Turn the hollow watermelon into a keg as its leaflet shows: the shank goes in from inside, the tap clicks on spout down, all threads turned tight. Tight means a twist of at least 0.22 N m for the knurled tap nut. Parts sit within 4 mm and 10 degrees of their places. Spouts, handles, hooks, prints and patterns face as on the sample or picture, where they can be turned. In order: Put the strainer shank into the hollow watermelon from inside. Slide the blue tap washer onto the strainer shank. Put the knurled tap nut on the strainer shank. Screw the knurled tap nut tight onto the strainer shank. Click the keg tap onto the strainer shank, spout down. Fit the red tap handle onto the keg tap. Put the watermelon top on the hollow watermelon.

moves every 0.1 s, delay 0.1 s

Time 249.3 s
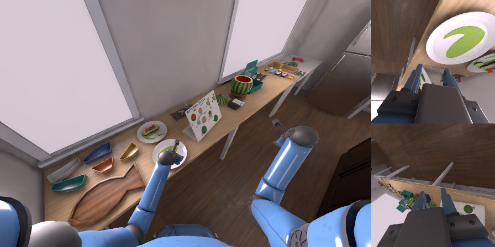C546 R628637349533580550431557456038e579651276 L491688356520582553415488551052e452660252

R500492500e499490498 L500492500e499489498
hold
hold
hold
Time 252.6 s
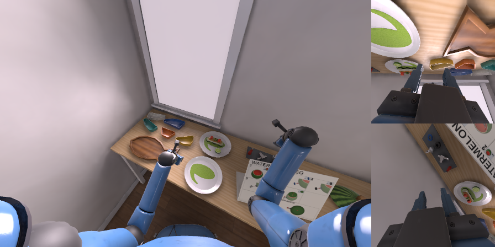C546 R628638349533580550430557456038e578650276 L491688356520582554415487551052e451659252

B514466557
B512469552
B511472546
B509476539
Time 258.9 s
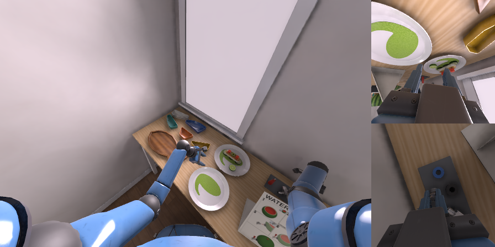C546 R687710299523591465417500444015e609633277 L534695351560580507519478596052e464652275

R495477502 L507459473513504493500
R494484505502501500500 L507458472512504493500
R490479511504501499500 L506458472511504493500
R485470517506500498500 L506458472511505493500
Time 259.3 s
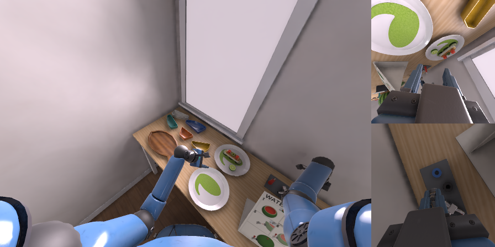C546 R685700301523591467416501445015e606637276 L537677340568571518520458589052e459657262

R480464522508498496500 L505458472511505493500
R476460524509496494500 L504461472509505494500
R473460524510495493500 L503469477507504495500
R472462524511494491500 L502479485505503496500
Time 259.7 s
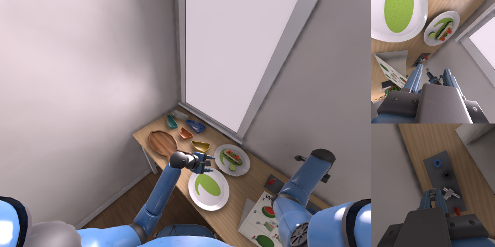C546 R676685310530593479418513444015e597643274 L539659327576561523522443579052e455659253

R471464524511493490500 L501489493
R469466524510492490500 L501497498
R467468523510491489500
R465470521510491488500
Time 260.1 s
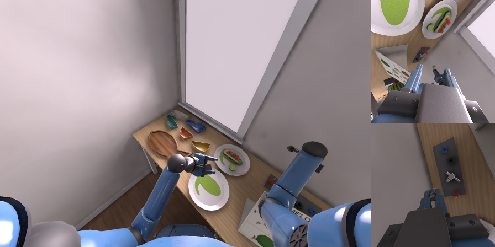C546 R663668321545590498428534439015e586649271 L540653323579557524522439576052e454659251

R463470520510490489500
R462471519511490489500
R460473517511490490500
R459474516510489490500
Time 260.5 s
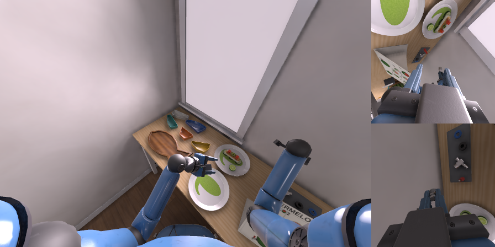C546 R647655330558579519446556437015e574654266 L540653323579557524522439576052e454659251

R458474516510488490500
R457475515510488491500
R456476514509488492500
R457478512509488492500
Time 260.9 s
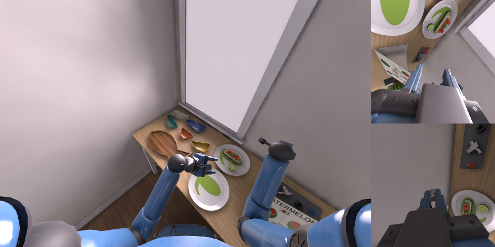C546 R628643337564565541466572439015e564658258 L540654323579557524522439576052e454659251

R465483509508490494500
R476489506505492496500
R487494504
hold
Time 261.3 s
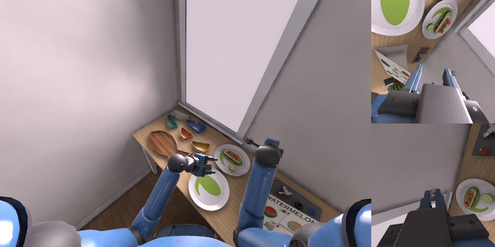C546 R612636341562553557483581444015e559659252 L540653323579557524522439576052e454659251

hold
hold
hold
B498498498
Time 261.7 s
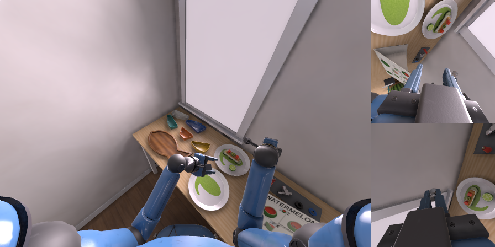C546 R611635341561553558483581443015e559659251 L540654323579557524522439576052e454659251

B495495494
B492491489
B488487484
B485483480
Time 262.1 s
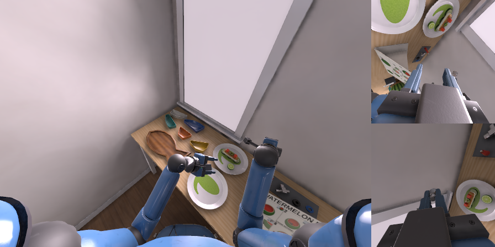C546 R612635341562553558484581443015e560659251 L540653322579557524521439576052e455659250

B482480477
B480477473
B477475469
R500500499501500500500 B474473466
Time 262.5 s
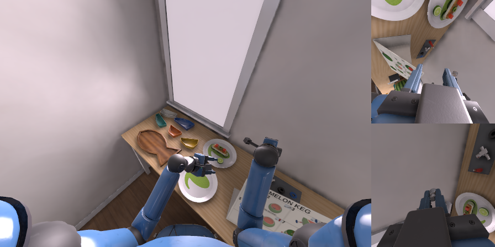C546 R611635341562553558483581443015e561659249 L540654323579557524522439576052e456659250

B472470464
B470468461
B469467459
B467465457
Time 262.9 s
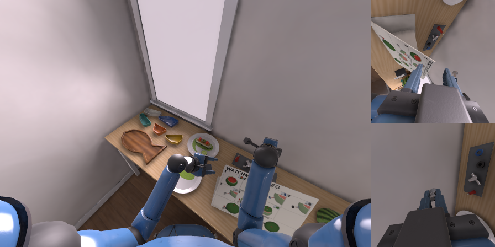C546 R611635341562553558483581444015e559659251 L540654323579557524521439576052e454659251

B467464457
B466464456
B466465456
B466465456
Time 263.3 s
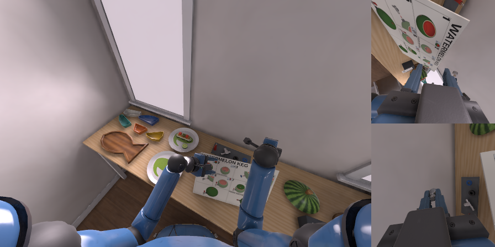C546 R611636341561553558483581444015e558659251 L540654323579557524522439576052e453659251

B467465458
B468466459
B470468460
B472470462
